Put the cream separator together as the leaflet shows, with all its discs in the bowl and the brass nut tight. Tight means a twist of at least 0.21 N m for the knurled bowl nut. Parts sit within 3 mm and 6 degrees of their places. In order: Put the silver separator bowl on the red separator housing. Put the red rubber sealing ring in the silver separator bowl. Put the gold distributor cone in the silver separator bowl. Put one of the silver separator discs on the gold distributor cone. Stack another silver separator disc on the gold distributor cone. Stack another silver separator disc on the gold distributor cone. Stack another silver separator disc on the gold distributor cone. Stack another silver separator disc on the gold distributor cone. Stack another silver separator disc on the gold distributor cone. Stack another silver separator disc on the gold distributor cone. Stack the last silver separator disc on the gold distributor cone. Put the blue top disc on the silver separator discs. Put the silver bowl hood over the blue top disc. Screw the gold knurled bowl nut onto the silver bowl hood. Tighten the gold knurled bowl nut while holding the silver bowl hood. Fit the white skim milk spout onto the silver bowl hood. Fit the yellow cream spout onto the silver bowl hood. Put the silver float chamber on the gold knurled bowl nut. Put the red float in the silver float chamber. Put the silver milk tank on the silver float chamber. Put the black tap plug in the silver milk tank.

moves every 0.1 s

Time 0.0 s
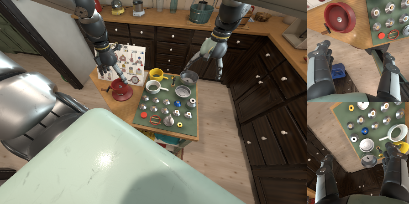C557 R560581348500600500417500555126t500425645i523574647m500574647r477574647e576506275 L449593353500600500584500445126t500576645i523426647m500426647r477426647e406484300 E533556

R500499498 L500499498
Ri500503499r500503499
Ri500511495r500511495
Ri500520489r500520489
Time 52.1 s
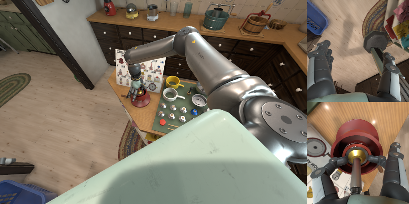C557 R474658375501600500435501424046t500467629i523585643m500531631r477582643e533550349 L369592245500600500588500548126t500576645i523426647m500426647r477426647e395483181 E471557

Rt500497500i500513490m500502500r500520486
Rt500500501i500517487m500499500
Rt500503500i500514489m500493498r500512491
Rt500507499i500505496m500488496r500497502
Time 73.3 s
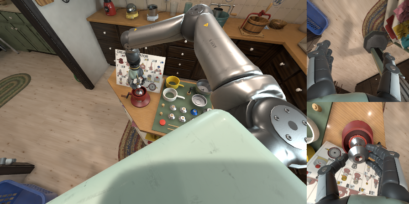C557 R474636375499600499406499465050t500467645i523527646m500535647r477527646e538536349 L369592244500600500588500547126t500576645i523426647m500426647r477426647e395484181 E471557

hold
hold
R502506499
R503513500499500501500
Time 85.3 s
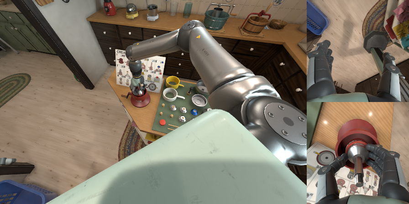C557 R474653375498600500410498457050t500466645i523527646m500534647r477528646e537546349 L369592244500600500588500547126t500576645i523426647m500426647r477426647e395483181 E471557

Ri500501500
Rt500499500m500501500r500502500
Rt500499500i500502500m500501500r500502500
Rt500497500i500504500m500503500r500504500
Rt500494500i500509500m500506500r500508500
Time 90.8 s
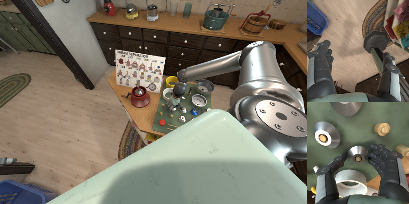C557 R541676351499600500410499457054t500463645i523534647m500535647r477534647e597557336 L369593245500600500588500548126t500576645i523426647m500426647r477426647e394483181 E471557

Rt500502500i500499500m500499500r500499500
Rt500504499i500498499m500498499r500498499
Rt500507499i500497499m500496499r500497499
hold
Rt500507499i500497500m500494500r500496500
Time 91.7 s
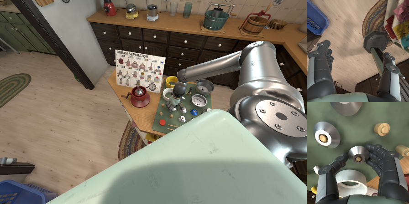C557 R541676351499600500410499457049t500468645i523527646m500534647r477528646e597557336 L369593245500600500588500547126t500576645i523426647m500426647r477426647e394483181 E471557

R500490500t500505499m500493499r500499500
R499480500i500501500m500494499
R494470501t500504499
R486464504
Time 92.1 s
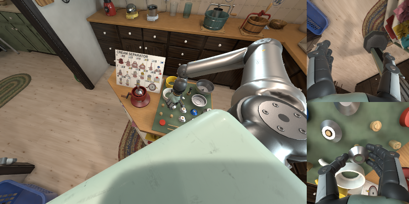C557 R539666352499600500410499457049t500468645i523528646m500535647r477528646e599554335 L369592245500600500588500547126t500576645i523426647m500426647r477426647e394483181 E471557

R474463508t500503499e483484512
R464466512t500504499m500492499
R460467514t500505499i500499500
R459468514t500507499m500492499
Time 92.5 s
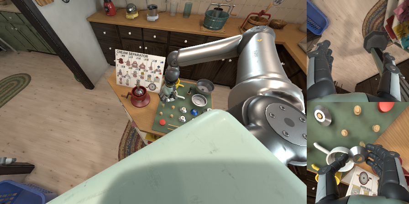C557 R524651357499600500410499457049t500467645i523528646m500534647r477528646e590547341 L369592245500600500588500548126t500576645i523426647m500426647r477426647e395483181 E471557

R459468514
R460468514
R460467514t500505499m500494499e463480511
R459467514e457474509
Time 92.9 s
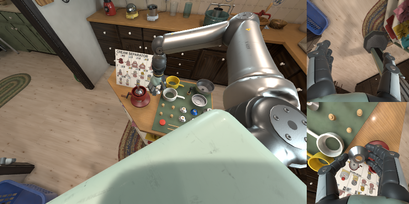C557 R506637364499600500410499457049t500468645i523527646m500534647r477528646e575540347 L369592245500600500588500547126t500576645i523426647m500426647r477426647e395483181 E471557

R459470514t500504499e457475506
R457473514e454478504
R455483515m500493499e450483502
R453493517m500492499e445490500
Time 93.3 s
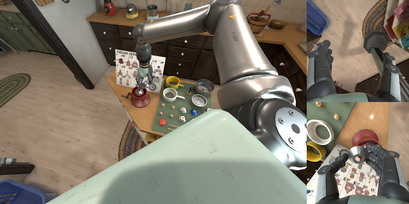C557 R486628371499600500410499457049t500467645i523527646m500534647r477528646e555530349 L369592245500600500588500547126t500576645i523426647m500426647r477426647e395483181 E471557

R458506515t500505500e451505500
R466514512t500505499e458512499
R482520506
R496520501m500494499
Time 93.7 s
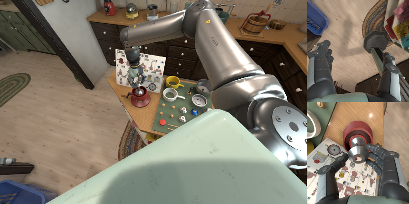C557 R474634375500600499410500457049t500467645i523527646m500534647r477528646e538533348 L369592244500600500588500547126t500576645i523426647m500426647r477426647e396483181 E471557

R502512500
hold
Rm500493499
hold
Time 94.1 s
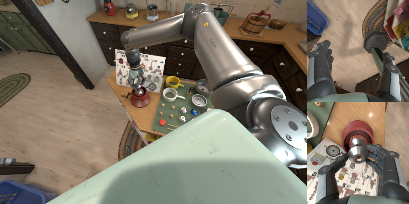C557 R474636375499600500410499457049t500467645i523527646m500534647r477528646e537535349 L369592244500600500588500548126t500576645i523426647m500426647r477426647e395483181 E471557

R501500499
R502505499500500501500
R503510499500500502500
R503514499500500502500
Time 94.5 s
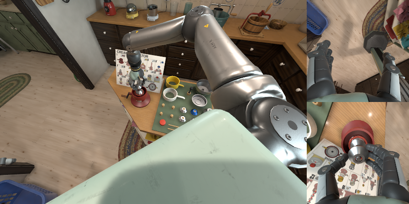C557 R474639375498600500410498457049t500467645i523527646m500534647r477528646e539537349 L369592244500600500588500547126t500576645i523426647m500426647r477426647e395483181 E471557

R501517499
R501520500
R501523499
R501519499
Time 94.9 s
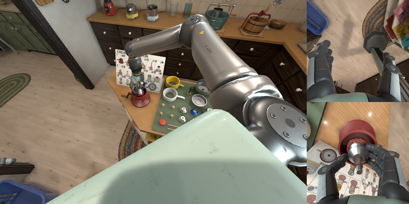C557 R474649375498600500410498457049t500467645i523527646m500534647r477528646e538542349 L369592244500600500588500547126t500576645i523426647m500426647r477426647e395483181 E471557

R501513500
R501506500
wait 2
R501499499
hold
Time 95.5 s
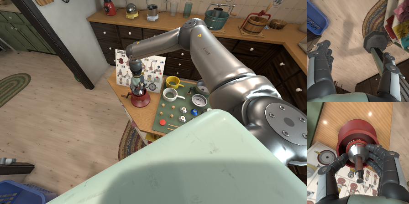C557 R474651375497600500410497457049t500467645i523527646m500534647r477528646e537545349 L369592244500600500588500547126t500576645i523426647m500426647r477426647e395483181 E471557

Rt500502500m500496500
Rt500501500m500499500r500499500
Rt500499500i500501500m500501500r500501500
hold
Rt500499500i500502500m500501500r500502500
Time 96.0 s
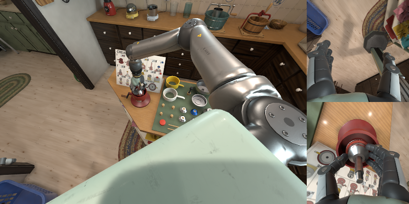C557 R474651375497600500410497457052t500466645i523528646m500536647r477529647e537545349 L369592244500600500588500548126t500576645i523426647m500426647r477426647e395483181 E471557

Rt500498500i500502500m500501500r500502500
Rt500495500i500506500m500505500r500506500
Rt500493500i500510500m500507500r500510500
Rm500505499
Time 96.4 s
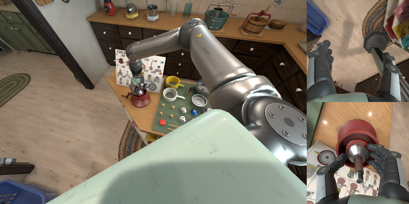C557 R474651375497600500410497457060t500462645i523533646m500540647r477534647e537545349 L369592244500600500588500548126t500576645i523426647m500426647r477426647e395483181 E471557

Rm500501499
Rm500499500
Ri500502500m500498500
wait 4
R502494499
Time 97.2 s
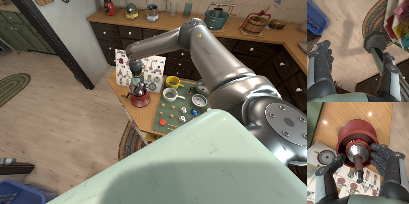C557 R474651375497600500410497457063t500459645i523539646m500540647r477539647e537545349 L369592244500600500588500547126t500576645i523426647m500426647r477426647e395483181 E471557

R502485499
R501473500
R501463500e502477498
R505458498
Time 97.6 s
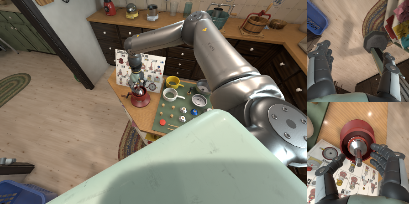C557 R474641375497600500410497457063t500459645i523539646m500540647r477539647e539538349 L369592244500600500588500547126t500576645i523426647m500426647r477426647e395483181 E471557

R510458496
R523468492500501500500
R538484487499502499500
R549497484499503499500
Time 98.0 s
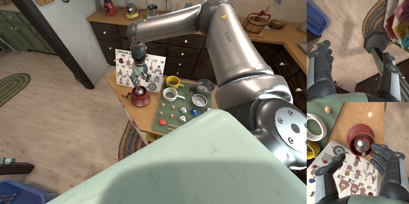C557 R484627372497600500409498458063t500459645i523540646m500540646r477539647e551530349 L369592245500600500588500547126t500576645i523426647m500426647r477426647e396483181 E471557

R552505483500503499500
R550512483500503500500e546504495
R547519484499503500500
R546523484499503499500
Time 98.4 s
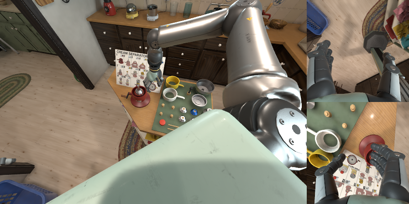C557 R504633365497600500407498462063t500459645i523540646m500540646r477539647e571532347 L369592245500600500588500548126t500576645i523426647m500426647r477426647e395483181 E471557

R546524484500504499500
R545523484500504499500
R546525483500503499500
R545524484500503500500
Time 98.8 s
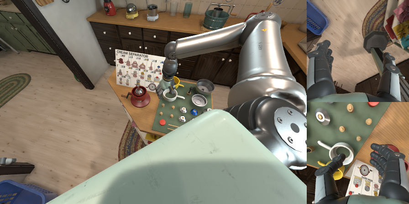C557 R524644358499600500406499467063t500459645i523540646m500540646r477539647e589539341 L369592245500600500588500548126t500576645i523426647m500426647r477426647e395483181 E471557

R545524484500503500500
R545524484500503499500
R544524484500503499500e535520475 Le499499502
R544524484500503499500e535520472
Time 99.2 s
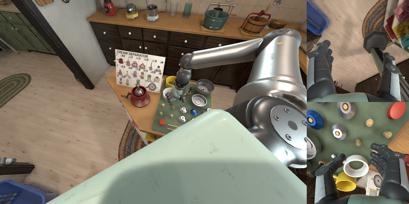C557 R544655351500600500404500472063t500459645i523540646m500540646r477539647e605547331 L369592245500600500588500547126t500576645i523426647m500426647r477426647e395483181 E471557

R543523485500503499500
R536519487
R527514490500501500500
R516509494
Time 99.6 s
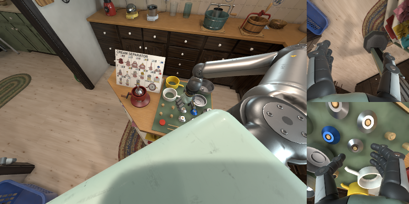C557 R559664346500600500403500475063t500459645i523540646m500540646r477539647e615552321 L369592245500600500588500548126t500576645i523426647m500426647r477426647e394483182 E471557

hold
R501500499
hold
hold
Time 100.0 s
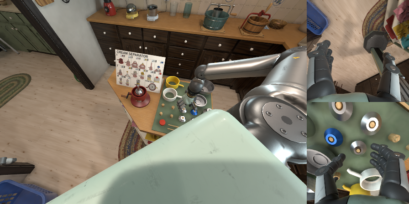C557 R561665345501600500403500475063t500459645i523540646m500540646r477539647e617552320 L369592245500600500588500548126t500576645i523426647m500426647r477426647e394483182 E471557

R500505499
R500512499500501501500
R501518499
R501520499500500501500
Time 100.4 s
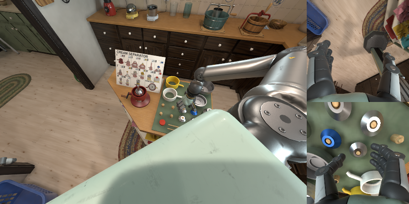C557 R561670345500600499403500475063t500459645i523540646m500540646r477539647e615553322 L369592245500600500588500547126t500576645i523426647m500426647r477426647e394483182 E471557

R500517500e495508504
R500513499
R500507498
hold
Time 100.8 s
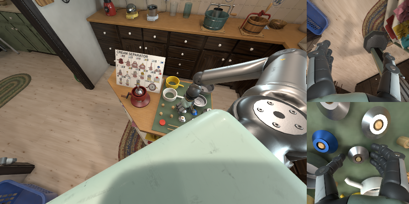C557 R561676345499600499403499475063t500459645i523540646m500540647r477539647e614556323 L369592245500600500588500547126t500576645i523426647m500426647r477426647e394483181 E471557

hold
Rt500502500i500498500m500498500r500498500
Rt500505500i500495500m500495500r500495500
Rm500495500
Rt500505500i500495500m500495500r500495500
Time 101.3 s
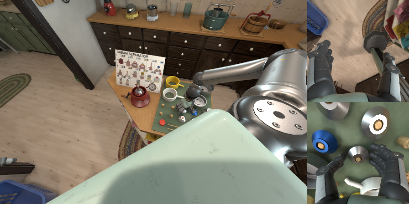C557 R561676345499600500403499475057t500462645i523536646m500536647r477536647e614556323 L369592245500600500588500547126t500576645i523426647m500426647r477426647e394483182 E471557

Rt500505500i500495500m500495500r500495500
Rt500505500m500495500r500495500
Rt500502500i500500501m500499500r500499500
Rt500505499i500499500m500497500r500499500
